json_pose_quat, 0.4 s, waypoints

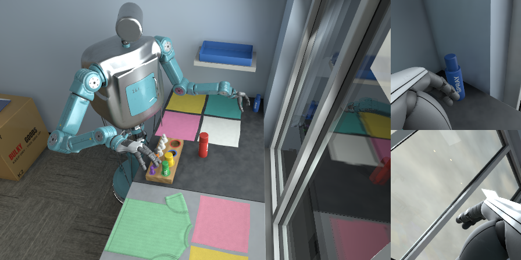R 558 -350 383, 74 7 -67, 66 6 74, 96, tips 15 -12 123, 21 106 124, 4 106 125. L 484 536 102, 51 5 -86, 8 -100 -1, 68, tips 15 -5 124, 21 -88 126, 4 -88 125. Base. Camera 1104 -778 1193, -45 58 -68, 78 63 2
{"right": {"position": [0.558, -0.350, 0.383], "rotation": [0.276, 0.616, 0.674, 0.300], "gripper": 0.096, "thumb": [0.015, -0.012, 0.123], "index": [0.021, 0.106, 0.124], "middle": [0.004, 0.106, 0.125]}, "left": {"position": [0.484, 0.536, 0.102], "rotation": [0.014, -0.963, -0.039, -0.267], "gripper": 0.068, "thumb": [0.015, -0.005, 0.124], "index": [0.021, -0.088, 0.126], "middle": [0.004, -0.088, 0.125]}, "base": [0.000, 0.000, 0.000]}

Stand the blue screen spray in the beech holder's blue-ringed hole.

{"right": {"rotation": [0.277, 0.615, 0.674, 0.301]}, "left": {"position": [0.448, 0.589, 0.097], "rotation": [0.045, -0.940, -0.137, -0.310], "thumb": [0.015, -0.006, 0.124], "index": [0.021, -0.089, 0.126], "middle": [0.004, -0.089, 0.125]}}
